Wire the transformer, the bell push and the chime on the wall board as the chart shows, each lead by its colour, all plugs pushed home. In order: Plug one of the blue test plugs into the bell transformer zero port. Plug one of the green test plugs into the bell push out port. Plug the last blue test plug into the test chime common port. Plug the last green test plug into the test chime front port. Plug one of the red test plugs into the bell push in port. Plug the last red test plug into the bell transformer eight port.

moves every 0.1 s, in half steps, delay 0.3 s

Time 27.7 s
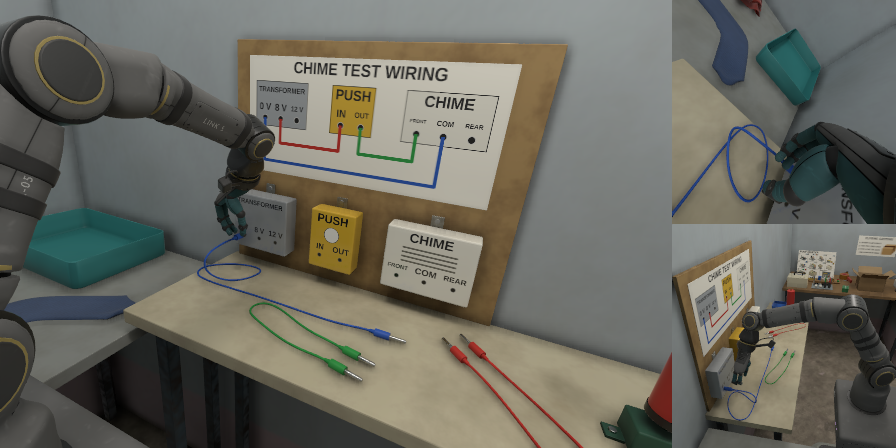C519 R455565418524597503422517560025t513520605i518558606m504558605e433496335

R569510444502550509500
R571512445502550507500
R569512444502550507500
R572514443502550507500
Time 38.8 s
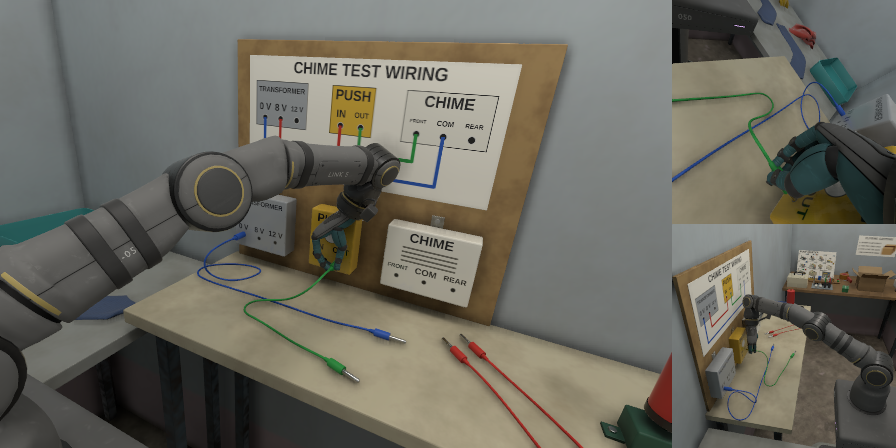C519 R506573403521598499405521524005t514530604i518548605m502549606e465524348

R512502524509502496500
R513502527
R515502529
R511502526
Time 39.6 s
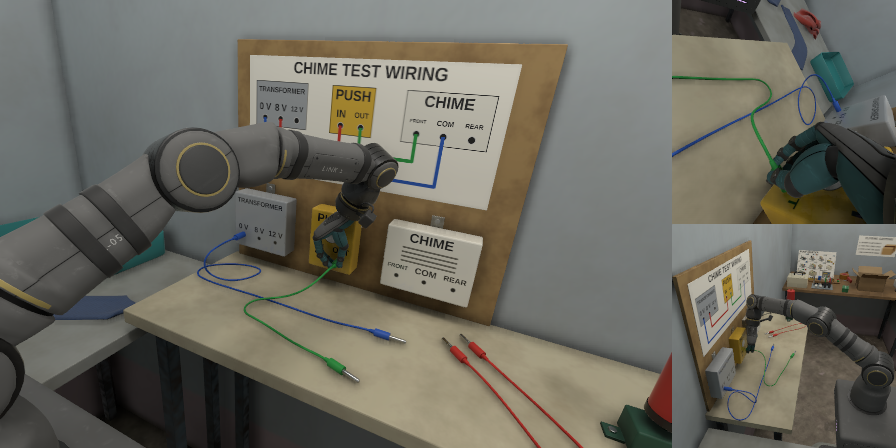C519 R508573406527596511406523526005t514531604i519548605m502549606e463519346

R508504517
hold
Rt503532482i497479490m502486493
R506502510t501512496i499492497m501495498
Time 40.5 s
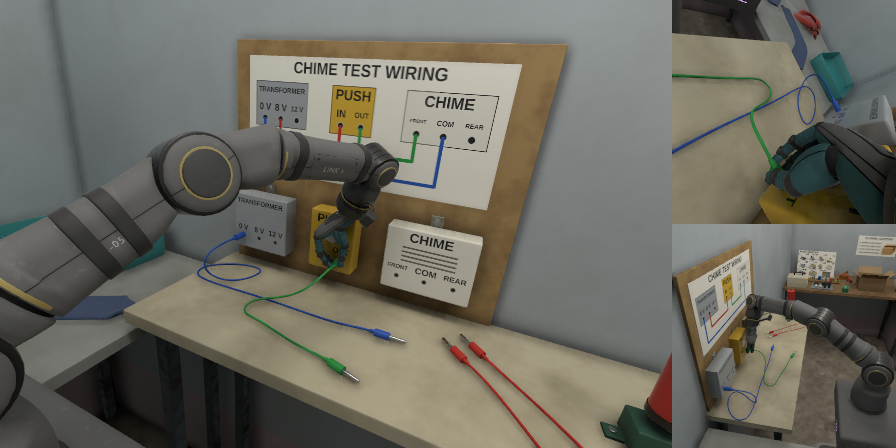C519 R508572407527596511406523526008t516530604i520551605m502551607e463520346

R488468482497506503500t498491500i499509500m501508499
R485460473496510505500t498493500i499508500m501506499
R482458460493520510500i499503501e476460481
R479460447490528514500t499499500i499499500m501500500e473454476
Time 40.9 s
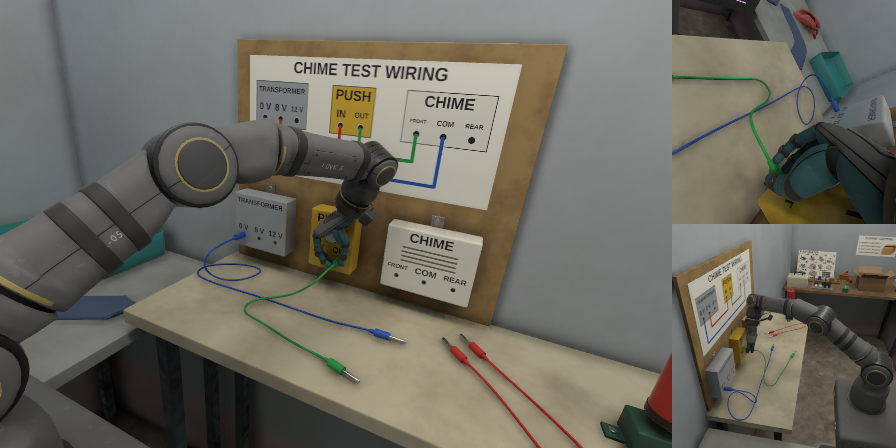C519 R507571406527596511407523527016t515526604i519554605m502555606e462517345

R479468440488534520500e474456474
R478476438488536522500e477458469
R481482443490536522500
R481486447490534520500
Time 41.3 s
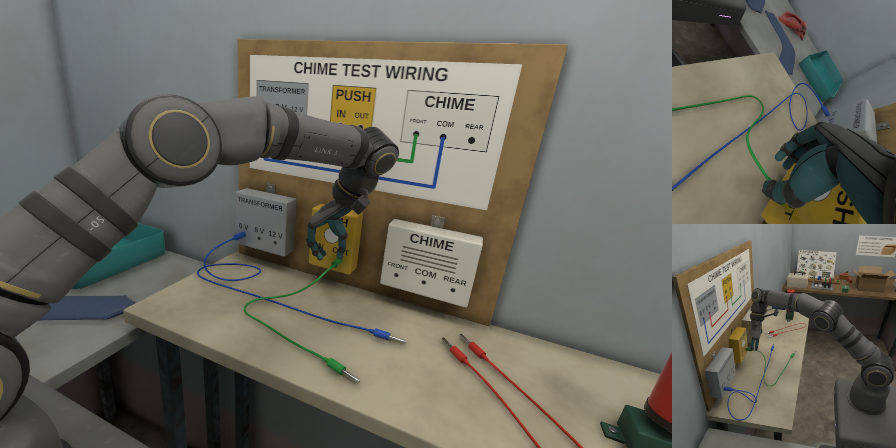C519 R504565399522597504409519537026t513520604i518559605m503559605e458511342

R487490463494524513500
hold
hold
hold
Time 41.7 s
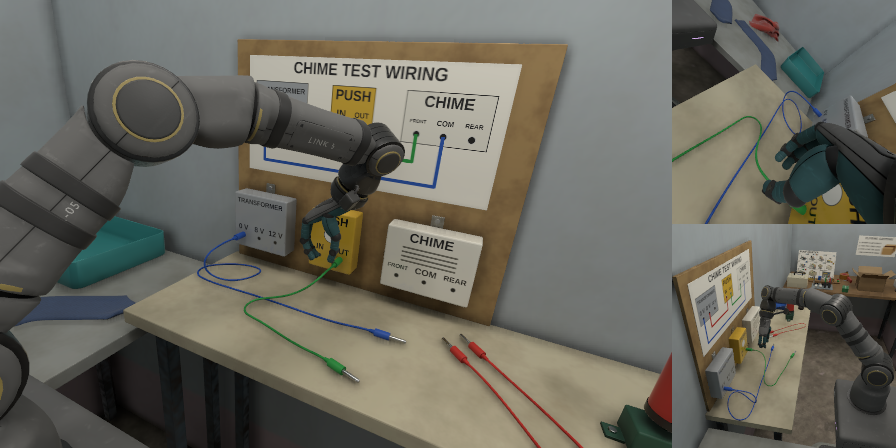C519 R500562390511599495416511554025t513520604i518558605m503558605e455504337

hold
B500496500
B503484499
B508468498
R507502498499500502500 B512454498
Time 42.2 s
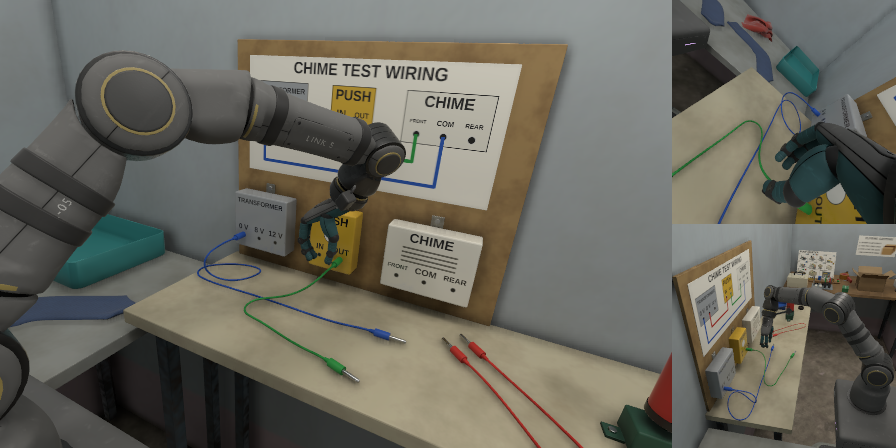C519 R500561388509599494418511556025t513520604i518558605m503558605e454503336

B513447498
R502500501 B513447497
B511454497
B508468498
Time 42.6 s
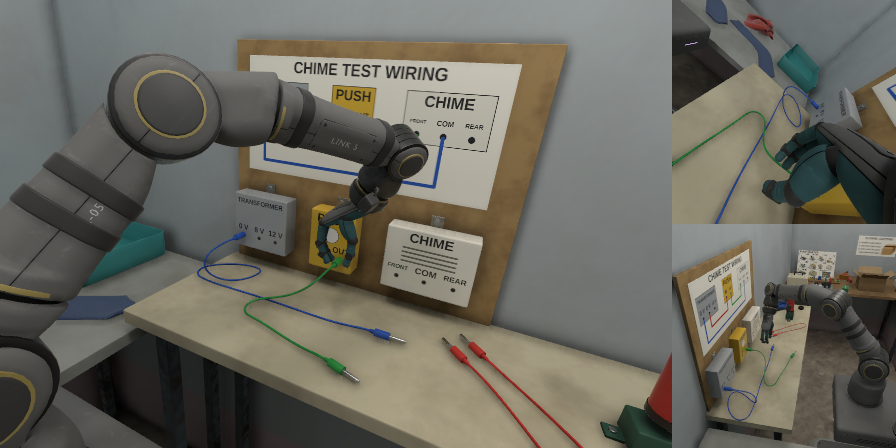C519 R511561386509599494418511557025t513520604i518558605m503558605e465503334

B504485500
hold
hold
hold
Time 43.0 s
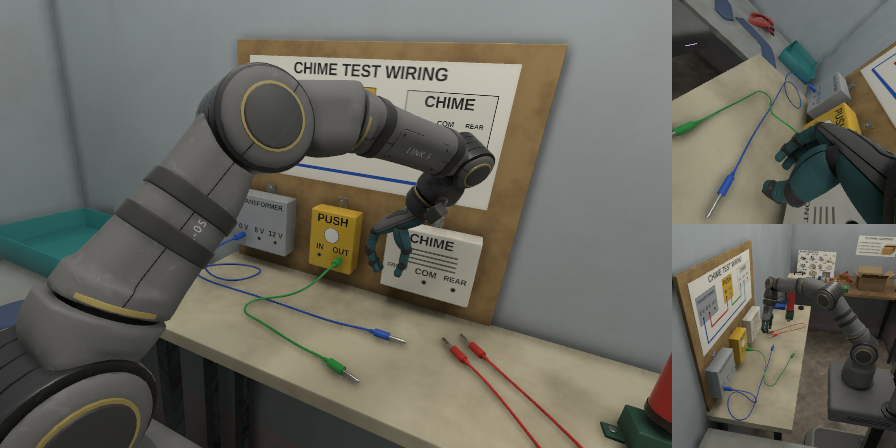C519 R531562382508599494419510557025t513520604i518558605m503558605e484503330

hold
hold
hold
R501506498500516500500
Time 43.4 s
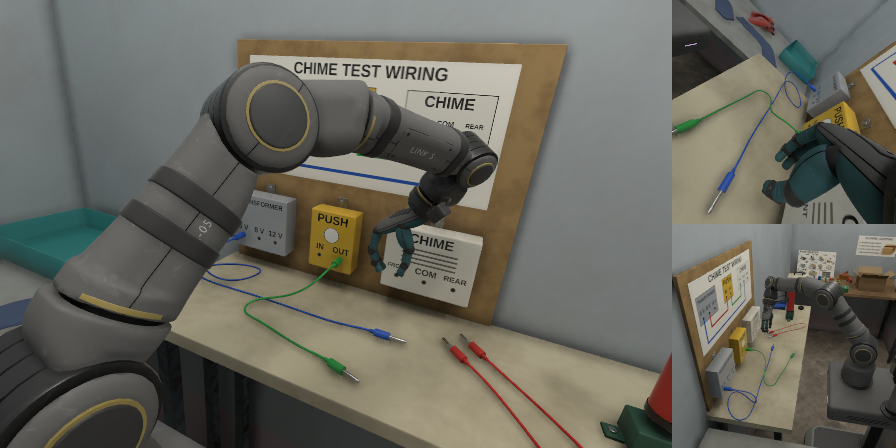C519 R531561382509599494419510557025t513520604i518558605m503558605e485503330

R501514496501530502500
R502518492503544503500
R504520493503548503500
R504520493503548503500
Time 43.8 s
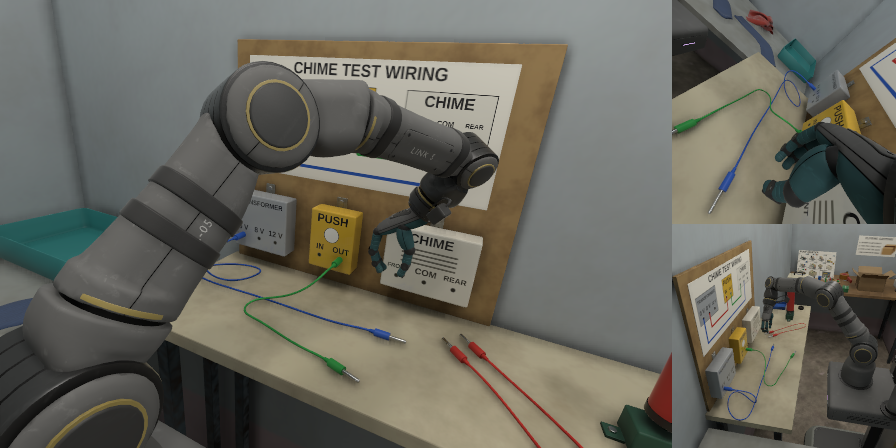C519 R531562382508599494421510560025t513520604i518558605m503558605e485503330

R504520495503548503500
R502520492503548503500
R502518492502548501500
R502518492502548501500
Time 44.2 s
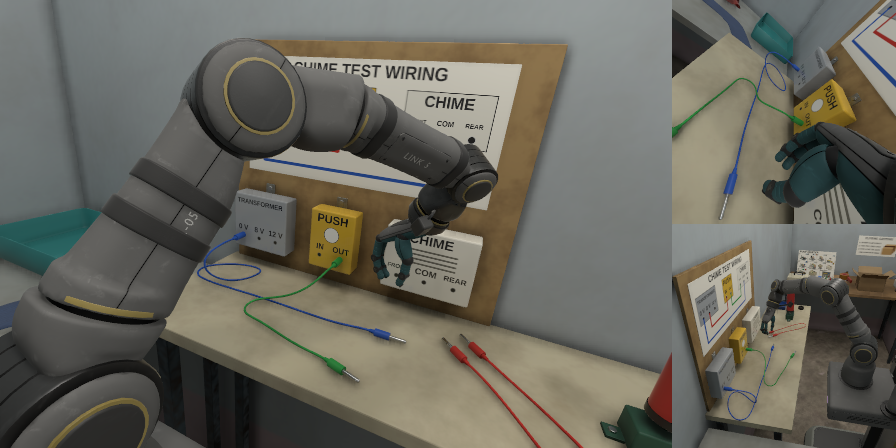C519 R531565381505600494437508577025t513520604i518558605m503558605e482499327

R502518492502546501500
R502518492504546501500
R502518492504548501500
R502516492504548501500
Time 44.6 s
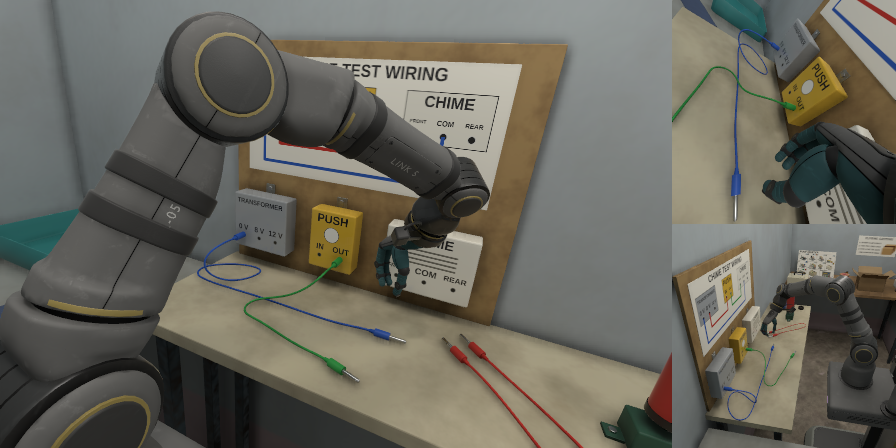C519 R531568380502600494463506593025t513520604i518558605m503558605e479496323

R502516492504548501500
R502514492504548499500
R502516492504548499500
R502518492502548499500
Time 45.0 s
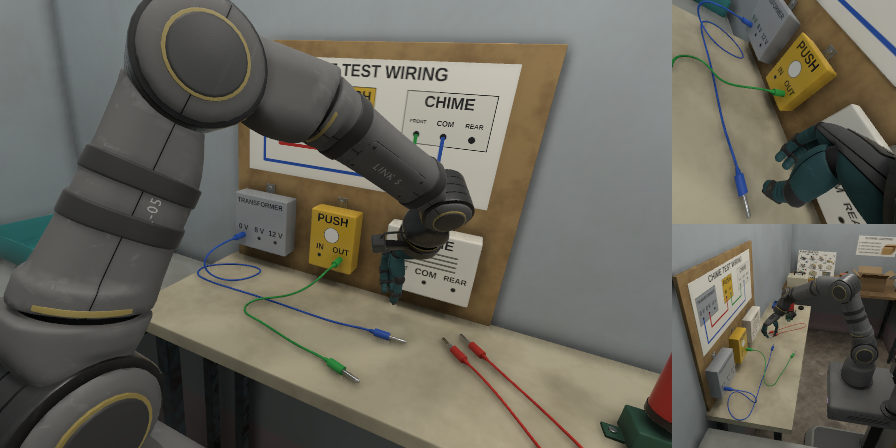C519 R532571378500600496489504599025t513520604i518558605m503558605e475493320

R502524492502548499500
R502532492502546499500
R502538494504542499500
R501530496502530499500
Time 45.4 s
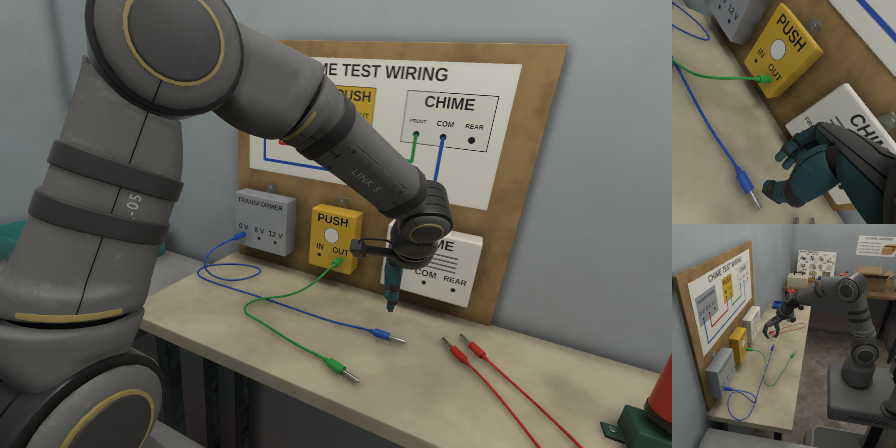C519 R532574377500600498517502599025t513520604i518558605m503558605e472491316

hold
hold
hold
hold
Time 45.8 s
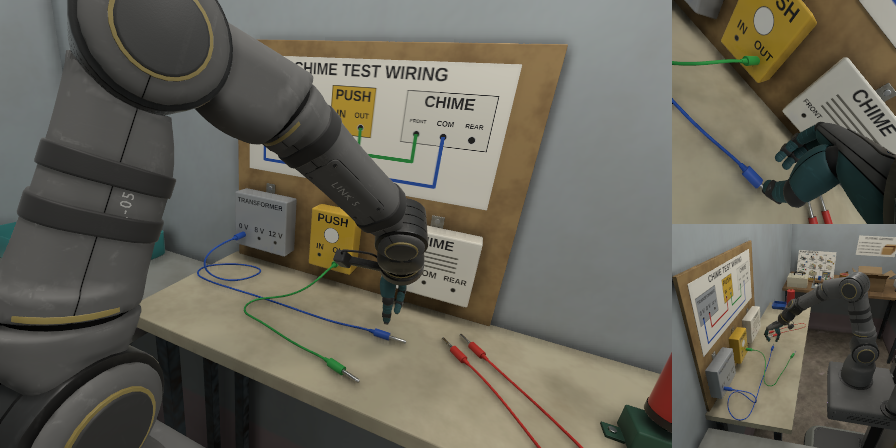C519 R532579376500600500537500593025t513520604i518558605m503558605e470490315

R488530505499498502500
R478558511
R474566511
R481552509
R491532504
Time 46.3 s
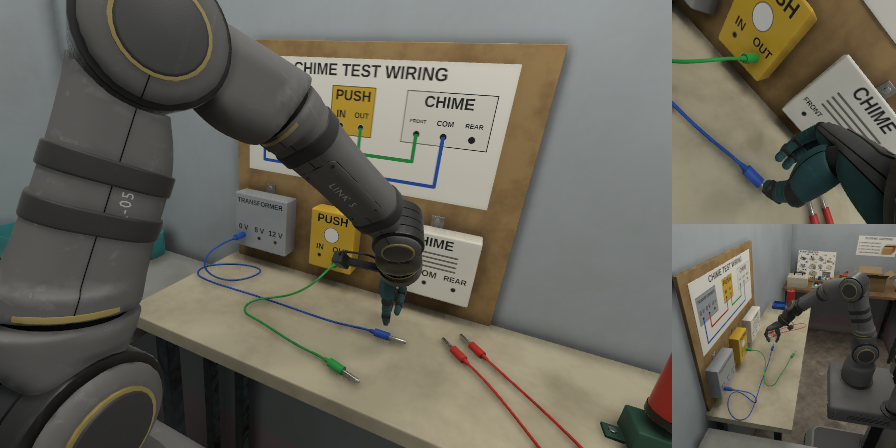C519 R532580376500600500539500592025t513520604i518558605m503558605e470490315

R498520501
hold
R500506500
hold
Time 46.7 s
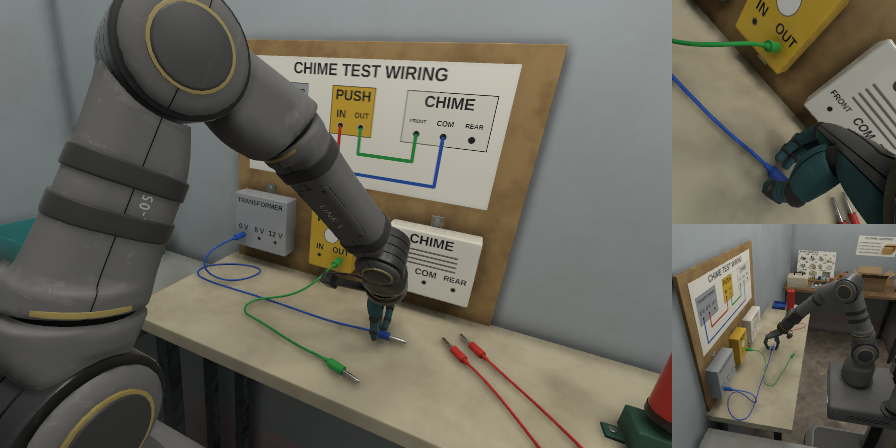C519 R528590378500600500539500592025t513520604i518558605m503558605e472492319

hold
Rt500502500i500498500m500497500
Rt500507500i500492500m500492500
Rt500505500i500495500m500497500
Rt500506499i500496499m500499499
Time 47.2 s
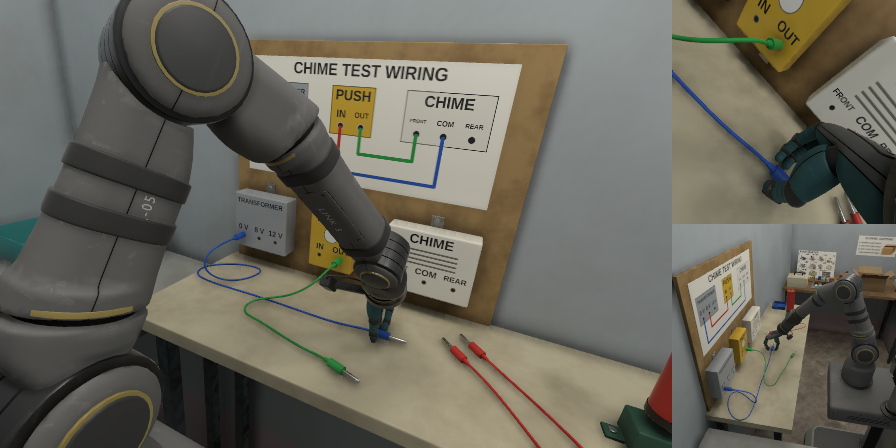C519 R528591378500600500539500592025t513520604i518558605m503558605e472492319

Rt501510497i500491497m500497498
Rt501512496i500490497m500495498
R500504500
R500494500498496499500t500508498
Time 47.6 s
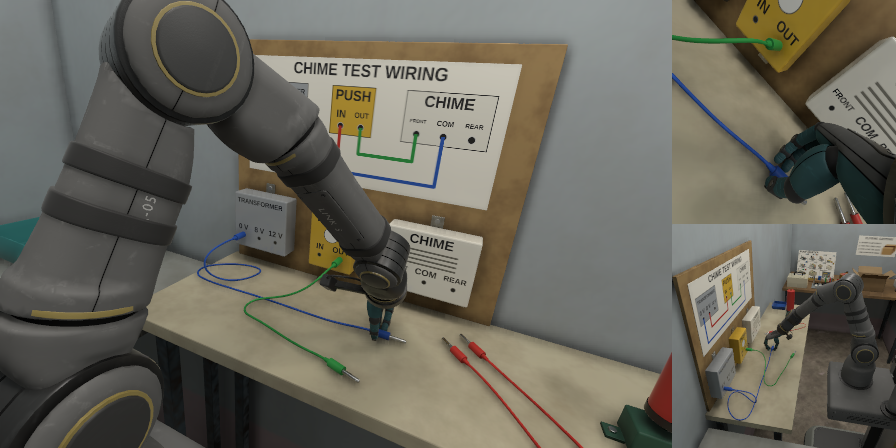C519 R528591378500600500539500592016t513526604i518555605m503554605e472492319

R500482500498490499500
R504464499498480501500
R507452498498472501500t500504499i499497499m501498500
R510450494495462503500
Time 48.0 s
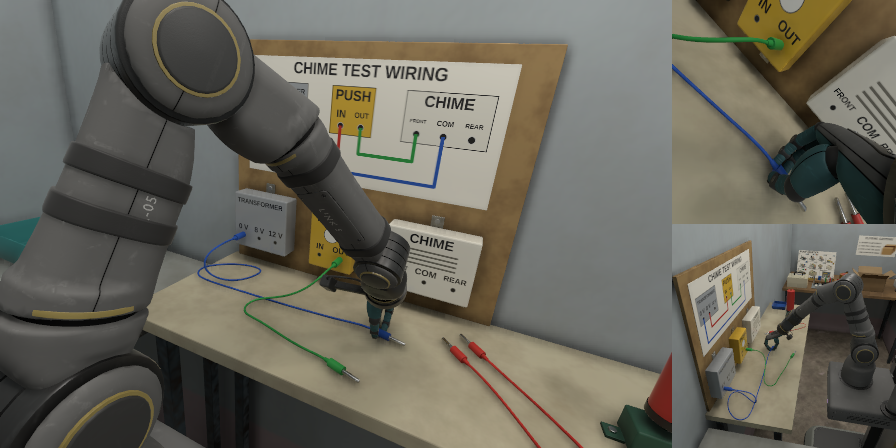C519 R528591378500600500538500592008t513530603i518551604m503551604e472492319

R512454495495456503500e505504505
R512462493493452502500e512508516
R514468495494450500500
R514474494494450500500
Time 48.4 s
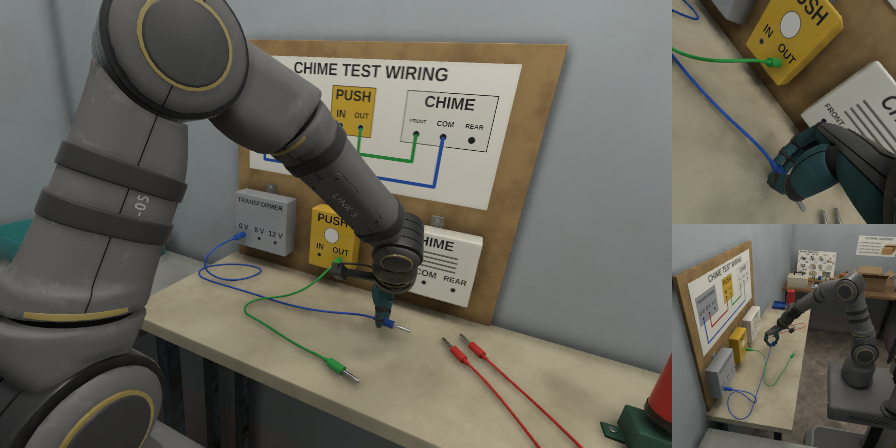C519 R529583378499600498522502597009t513530603i517551604m504551605e472492317

R514480494494450500500
R514482494494452500500
R512484495494452500500
R514484494496452499500
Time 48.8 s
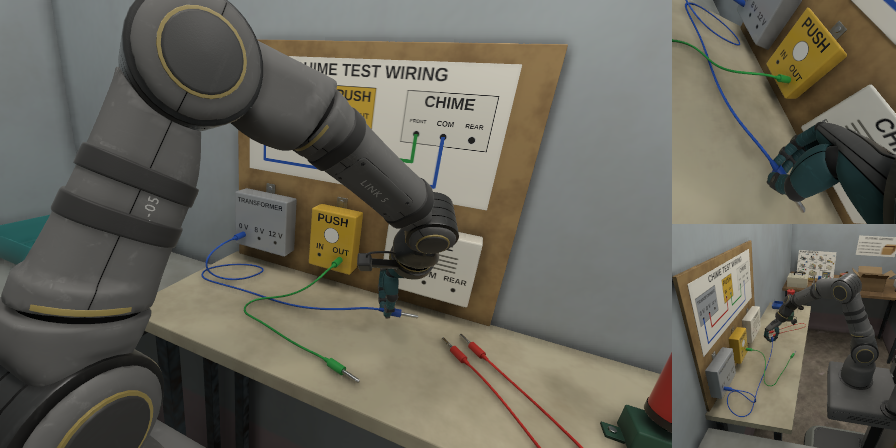C519 R531578376500600494494506600009t513530603i517551604m504551605e474493320

R512486493496450499500
R514488494496450499500
R512490493494450498500
R512492493494450498500
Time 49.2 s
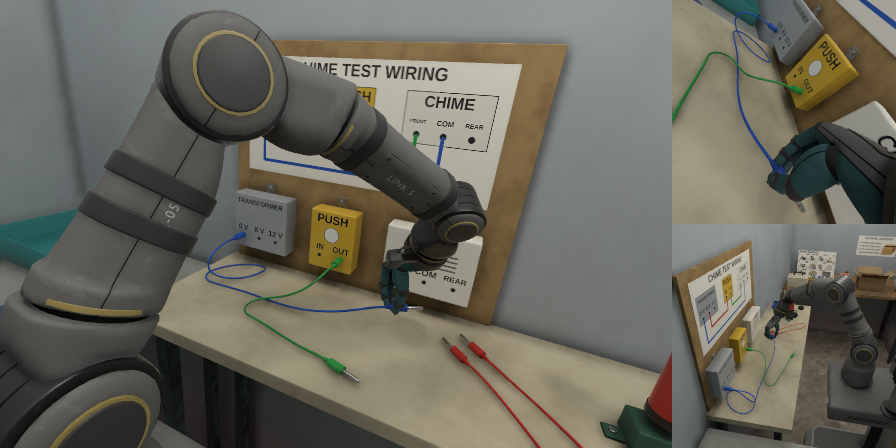C519 R533575375502600491467509594009t513530603i517551604m504551605e479496323

R512492493495452496500
R512494493495452496500
R512494493495452496500
R512496493495450496500
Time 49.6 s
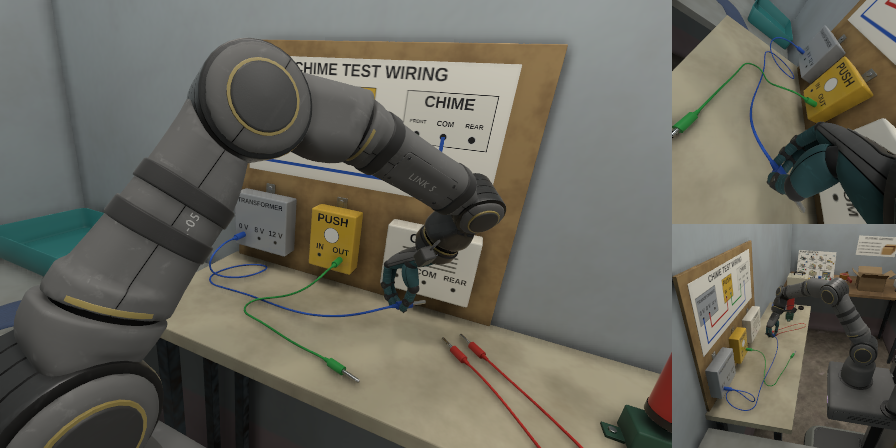C519 R535574374505599490444511582009t513530603i517551604m504551605e483499326

R512496493495450496500
R513498497497450495500
R516498502497452495500
R518500509497454495500
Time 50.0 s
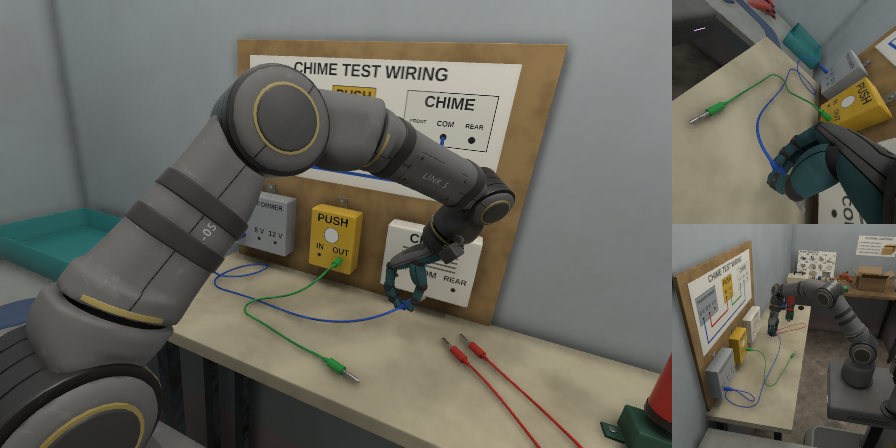C519 R537573373511599489422515561009t513530603i517551604m504551605e487503329

R521500514497458495500
R515500513499470498500
hold
Ri500497500m500497499
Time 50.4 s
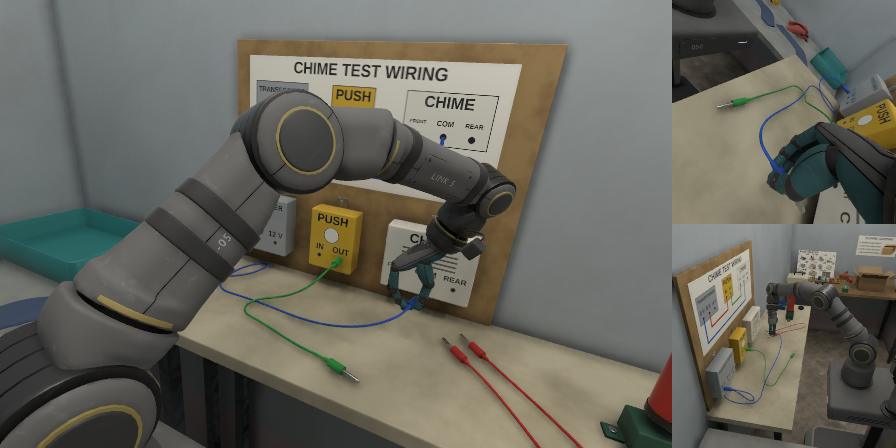C519 R540573373516598491409518537009t513530603i517551604m504551605e491507331

hold
hold
hold
hold
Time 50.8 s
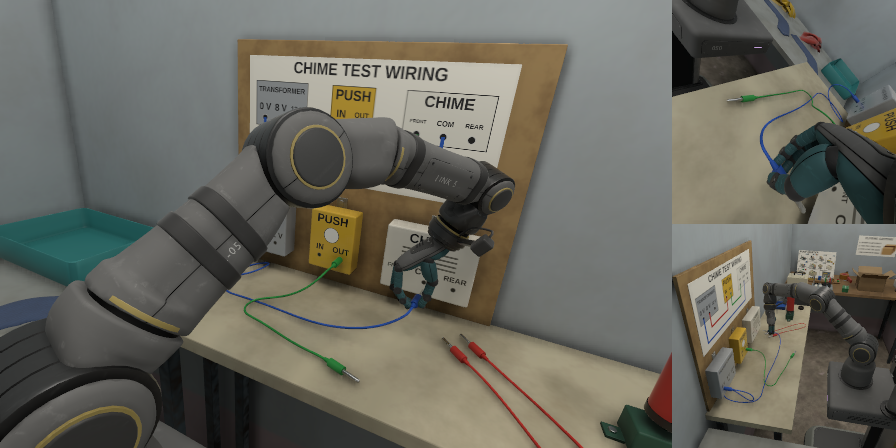C519 R542573375518598493406519527009t513530603i517551605m504551605e493511333

R508498515496490501500
R513498527492482500500
R518500534492482500500
R516500531494490500500
R512500524
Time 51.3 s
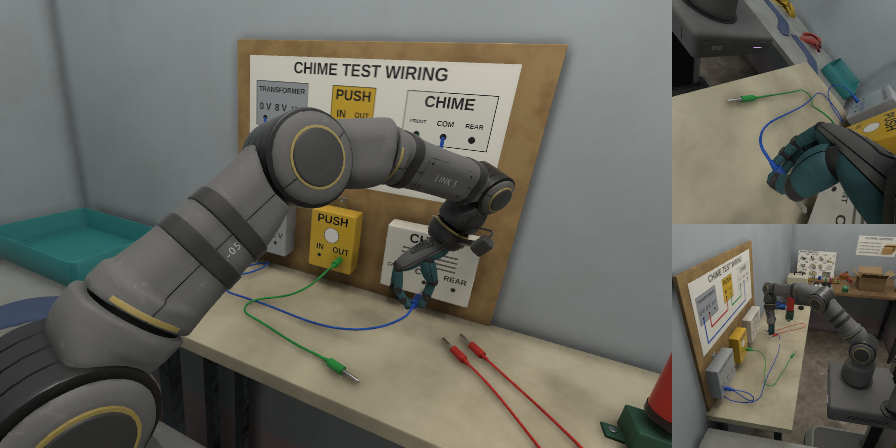C519 R542573375518598493406519527009t513530603i517551605m504551605e494511333

R509500519
R508500517
R506498514
R506498514502500499500
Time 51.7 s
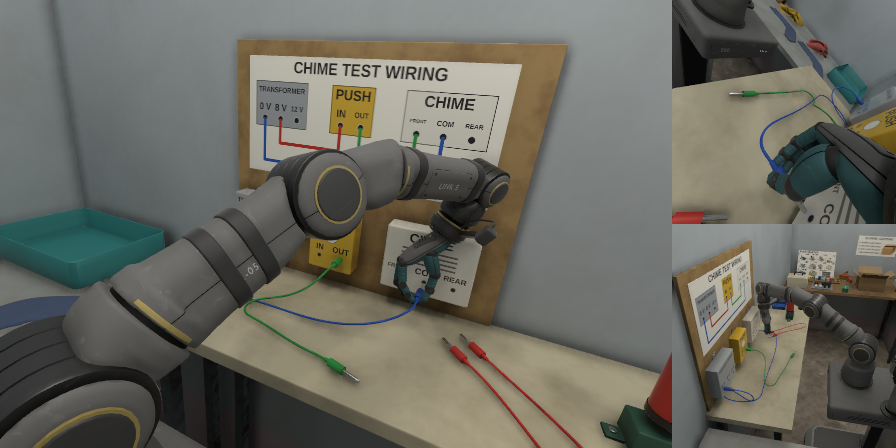C519 R544572380518598490404520518009t513530603i517551605m504551605e499521337

R506498514
R506500514504500499500
R507500512504500499500
R504500509504500499500
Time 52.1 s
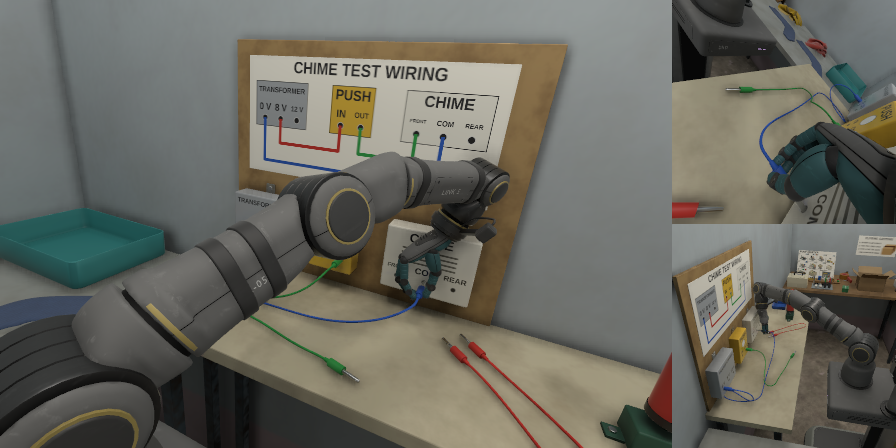C519 R546573383518598490404520518009t513530603i517551605m504551605e501526338

Rt500506499i500495499m500496499
Rt500507498i500494498m500496498
Rt500508498i500493498m500495498
Rt500509497
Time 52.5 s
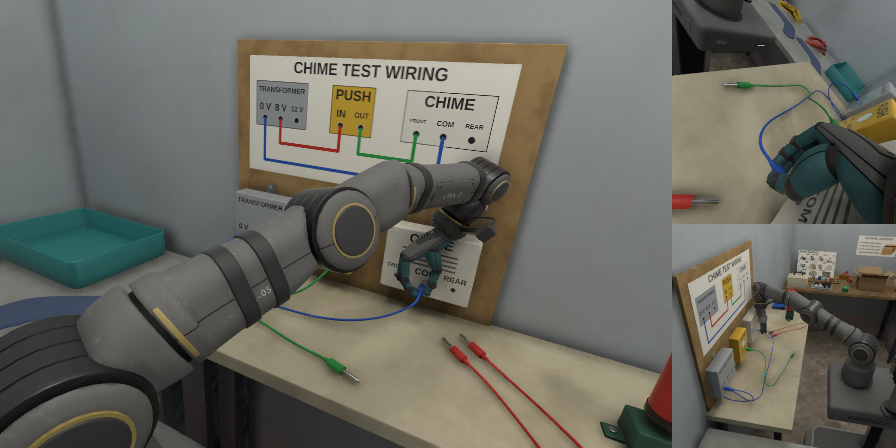C519 R546572385519598492404520519009t514530603i518551605m504551605e503530338

hold
R501500502t501519492i498486494m500491496
Rt503531482i498478488m500487493
R503500503t504534478i498474486m500485492
Rt504534478i498474486m501484492
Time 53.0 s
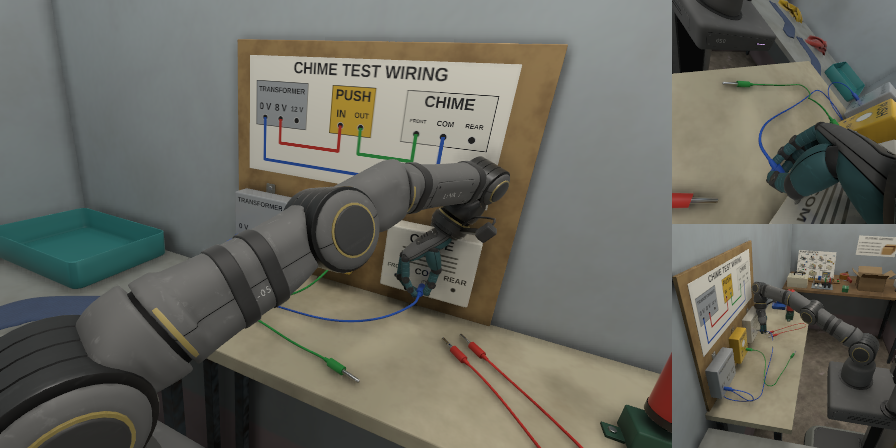C519 R546572385519598493404520519008t514531603i519551605m504551605e503529338

R505500505502500499500
R504500507507500498500t504535477i498473485m503485493
R504500509512500495500t504535477
R504502509519500493500
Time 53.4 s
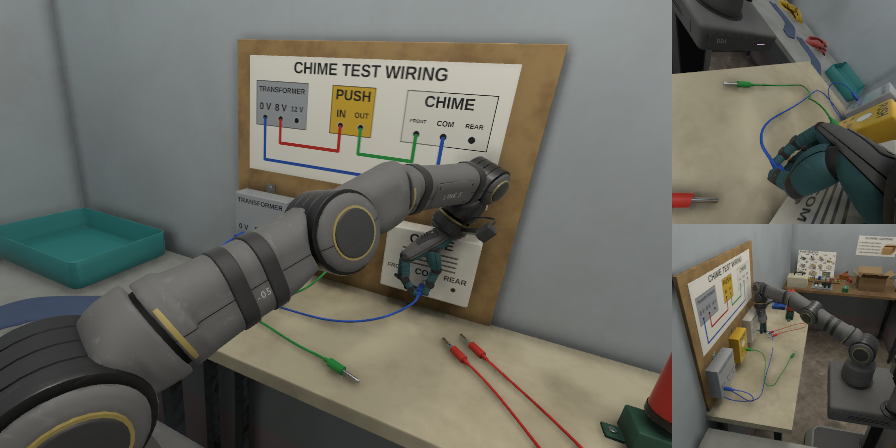C519 R547572385519598493404520519005t515533603i518550605m501550604e503530338

R504502507524500490500
R504502507528500487500e462432487
R507502512524500488500
R509502519
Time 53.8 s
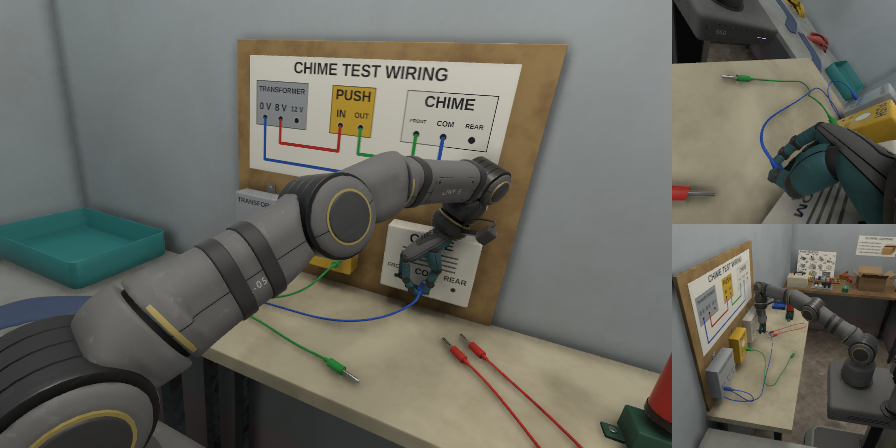C519 R547573386522598499404521520005t514533603i518550605m499550605e501526338

R512502524
R513502528505502497500
R515502529
R513504528
